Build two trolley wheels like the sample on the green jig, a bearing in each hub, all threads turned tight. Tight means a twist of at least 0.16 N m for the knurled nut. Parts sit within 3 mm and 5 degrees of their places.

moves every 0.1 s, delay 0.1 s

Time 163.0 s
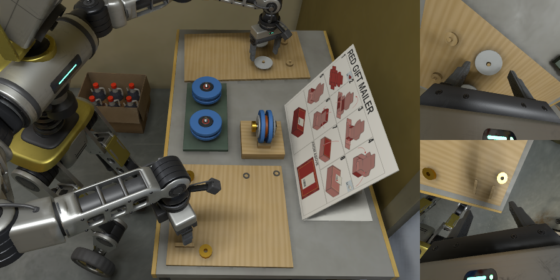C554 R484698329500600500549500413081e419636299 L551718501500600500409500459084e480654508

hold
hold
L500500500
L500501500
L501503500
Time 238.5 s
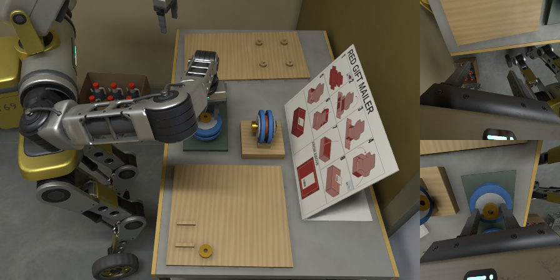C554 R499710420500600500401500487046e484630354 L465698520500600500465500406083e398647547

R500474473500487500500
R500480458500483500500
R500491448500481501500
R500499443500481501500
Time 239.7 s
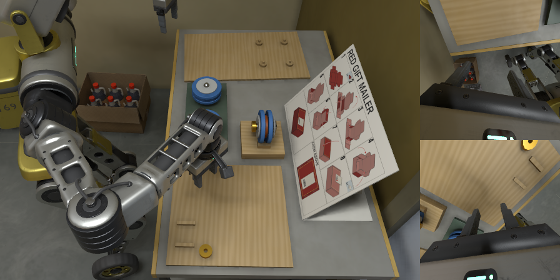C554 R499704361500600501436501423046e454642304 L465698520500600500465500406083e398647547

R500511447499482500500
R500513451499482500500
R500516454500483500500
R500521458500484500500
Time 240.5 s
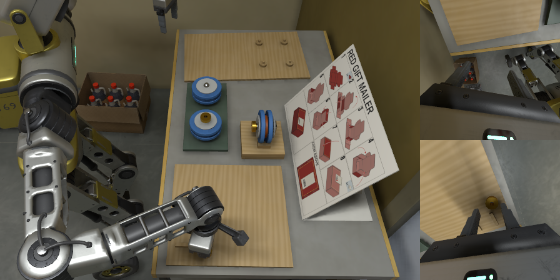C554 R500719324500600501479501402046e434655294 L465698520500600500465500406083e398646547

R500503499500499500500
hold
hold
R500503501500503500500
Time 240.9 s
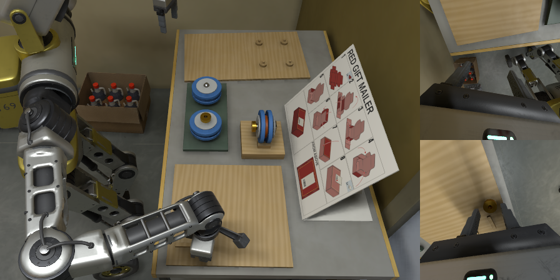C554 R500721323500600500482500402046e434655294 L465698520500600500465500406083e398646547

R499506501500506500500
R499511500500506500500
R499514500500505500500
R500512500
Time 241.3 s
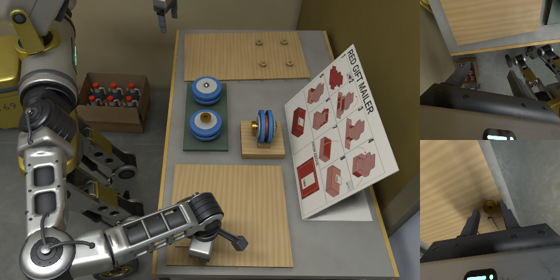C554 R499724323500600500475500403046e435655295 L465698520500600500465500406083e398646547

R500507500
R500503500
hold
hold
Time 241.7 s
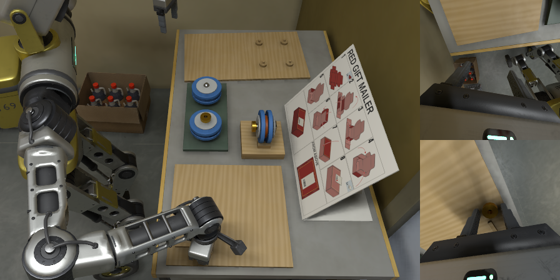C554 R499727323500600500473500404046e435655295 L465698520500600500465500406083e398646547

R500500500500500500483
hold
hold
hold
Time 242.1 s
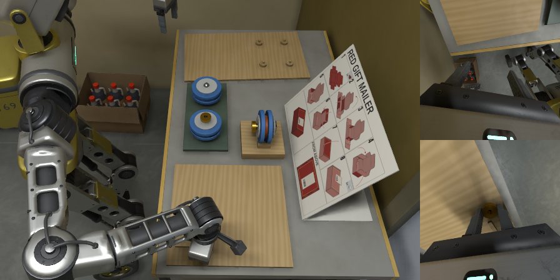C554 R499727323500600500473500404033e435655295 L465698520500600500465500406083e398646547

R500500500500500500495
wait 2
R500493500500499500500
R500486503500497500500
R496480515500491500500
R493477527500485500500
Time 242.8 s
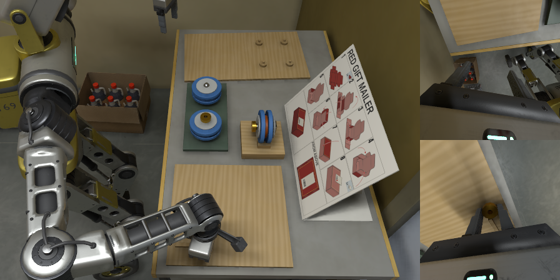C554 R499723324500600500477500403033e435655295 L465698520500600500465500406083e398646547

R491479536500482500500
R489483541500481500500
R489486543500481500500
R489488543500481500500
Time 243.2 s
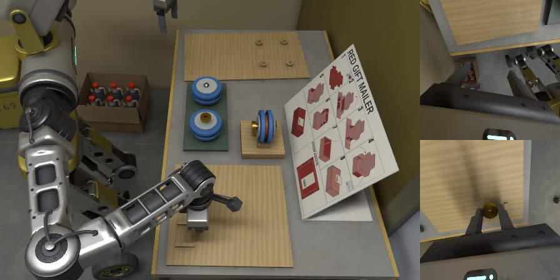C554 R495715340500600500503500400033e438654295 L465698520500600500465500406083e398646547

R488489544500480501500
R488490544501480501500
R489490544501481500500e526484514
R489490544501481500500
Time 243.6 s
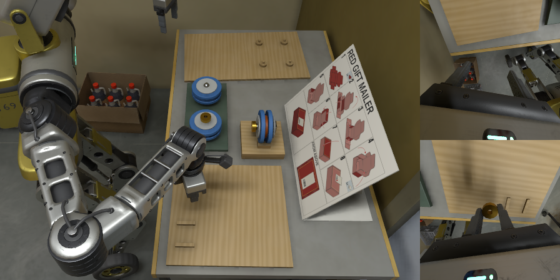C554 R490711359500600500532500405033e447650299 L465698520500600500465500406083e398646547

R490490544500481500500
R491492544500481500500
R494492545500480500500
R497493545501480500500e532483535
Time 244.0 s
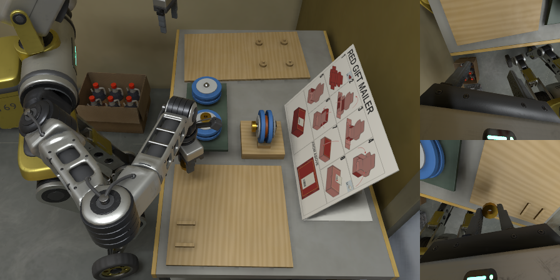C554 R486707378500600499558499418033e461642309 L465698520500600500465500406083e398647547

R500494546501481500500
R503495546500481500500
R506497546500481500500
R508498545501481500500
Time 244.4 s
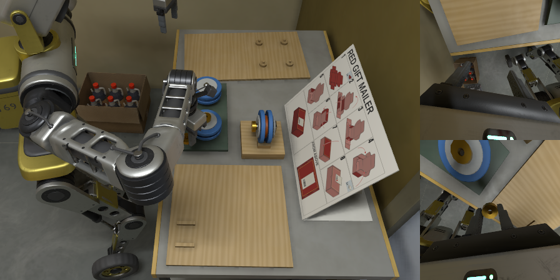C554 R486704398500600499579500439033e474636326 L465698520500600500465500406083e398647547

R510499545501481500500
R511499545501480500500e516496543
R512499544500480500500
R513499544500481499500
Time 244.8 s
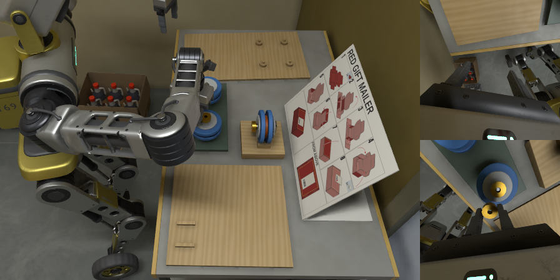C554 R490704417500600500593500464033e483635344 L465698520500600500465500406083e398647547

R513500544501481500500
R513500544501481500500
R512500542500482499500
R511500539500483499500
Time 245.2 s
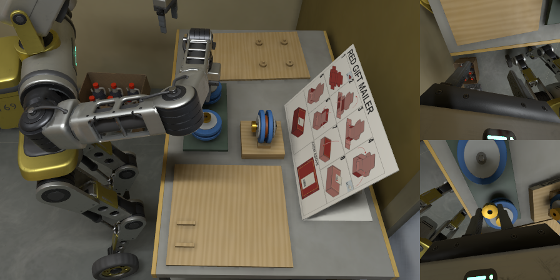C554 R495704436499600500600501492033e487636363 L465698520500600500465500406083e398647547

R509500532501486500500
R507499525501489500500
R505499517500492499500
R504500512500494499500
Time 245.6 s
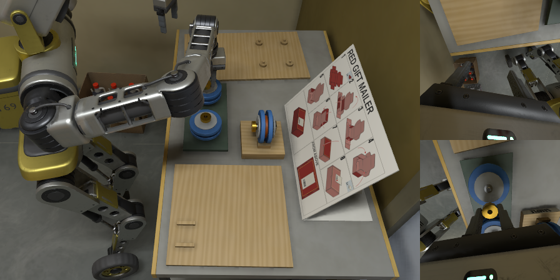C554 R499704449499600500599501512033e487639378 L465698520500600500465500406083e398647547

R503500508
R502500505500498500500
hold
hold
